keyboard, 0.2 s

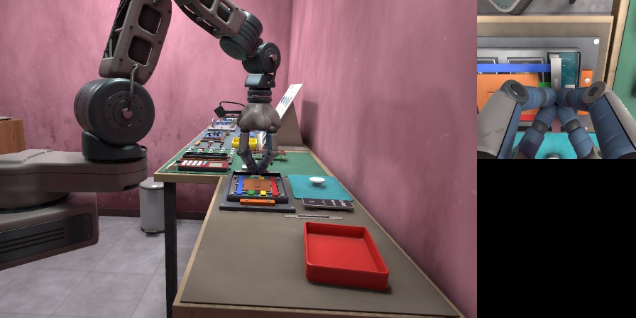R 52 193 801, 0 100 0, 74 0 67, 6, tips 0 -13 156, 11 0 157, 0 12 156, -13 0 156. Base. Camera 240, 1 21 98, 100 -3 0

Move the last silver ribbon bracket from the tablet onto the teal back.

> r7 x6
